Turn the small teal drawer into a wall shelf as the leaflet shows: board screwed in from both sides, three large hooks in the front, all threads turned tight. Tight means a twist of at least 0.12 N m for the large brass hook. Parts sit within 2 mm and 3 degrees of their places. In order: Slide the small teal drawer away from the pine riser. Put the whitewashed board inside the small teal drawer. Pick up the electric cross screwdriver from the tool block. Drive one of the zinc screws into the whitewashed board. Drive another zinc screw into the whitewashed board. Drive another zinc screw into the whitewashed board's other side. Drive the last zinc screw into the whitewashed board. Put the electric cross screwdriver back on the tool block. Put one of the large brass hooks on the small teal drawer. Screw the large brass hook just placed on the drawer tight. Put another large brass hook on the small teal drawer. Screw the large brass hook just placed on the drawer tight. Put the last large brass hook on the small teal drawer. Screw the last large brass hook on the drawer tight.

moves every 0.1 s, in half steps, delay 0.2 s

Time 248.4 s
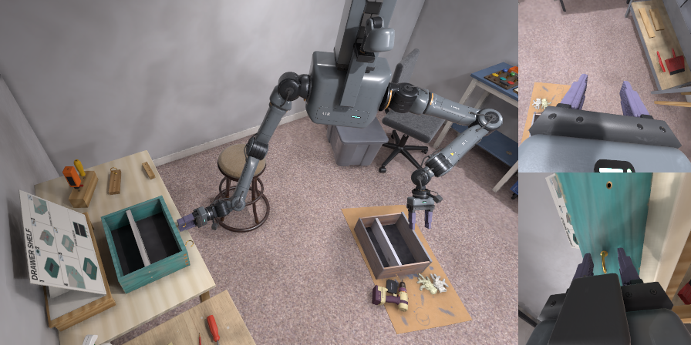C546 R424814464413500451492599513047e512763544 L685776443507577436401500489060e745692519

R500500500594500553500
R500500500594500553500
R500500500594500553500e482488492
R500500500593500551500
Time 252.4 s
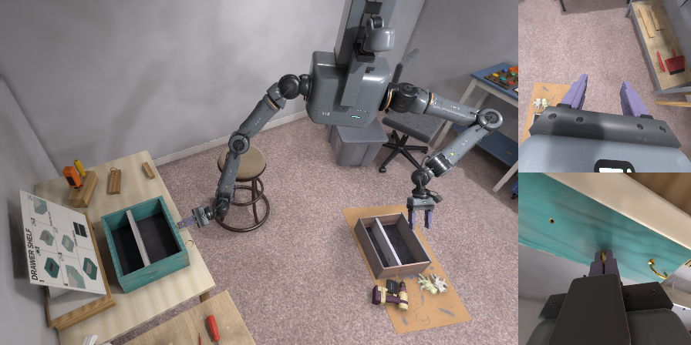C546 R423814464413500451543547423008e490747537 L685776443507577436401500489060e745692519

R500502500406500447500
R502502500404500446500
R500502500404500446500e513510503
R502502500404500446500
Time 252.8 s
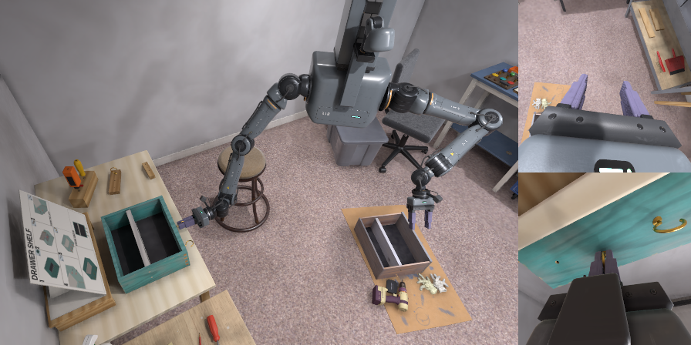C546 R423814464413500451546467418008e495751539 L685776443507577436401500489060e745692519

R502502500404500446500
R502502500406500447500
R502502500406500447500
R502502500404500446500
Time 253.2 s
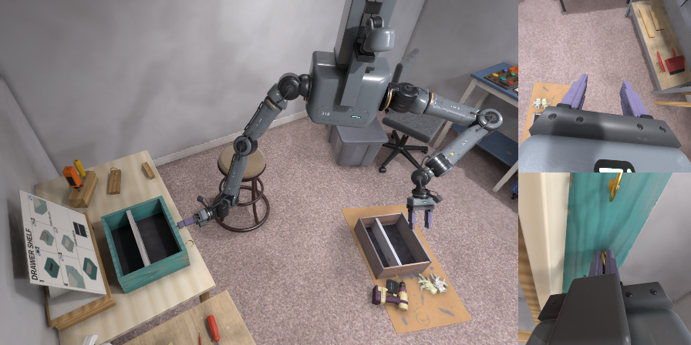C546 R423814464413500451519407467008e498754540 L685776443507577436401500489060e745692519

R502502500406500445500
R502502500406500447500
R502502500406500447500
R502502500406500447500
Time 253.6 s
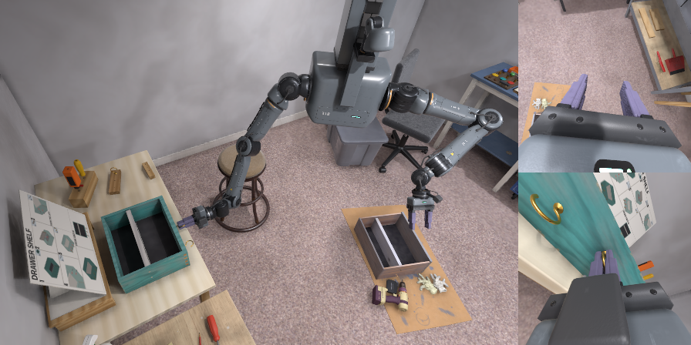C546 R423814464413500451474415546008e502757541 L685776443507577436401500489060e745692519

R502502500406500447500
R502502500406500447500e509506502
R502502500406502445500
R502502500406500445500
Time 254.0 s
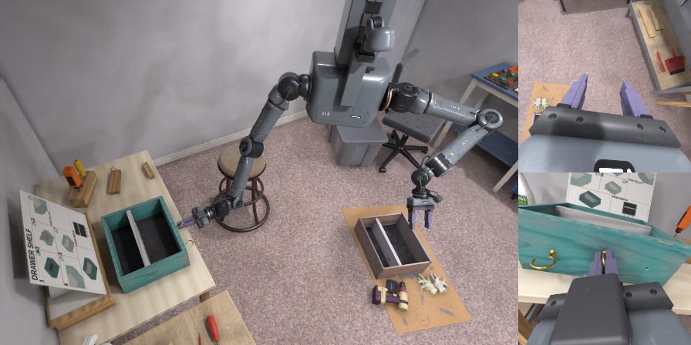C546 R423814464413500451453472584008e505759541 L685776443507577436401500489060e745692519

R502502500406500447500
R502502500406500447500
R502502500406500447500
R502502500406500447500
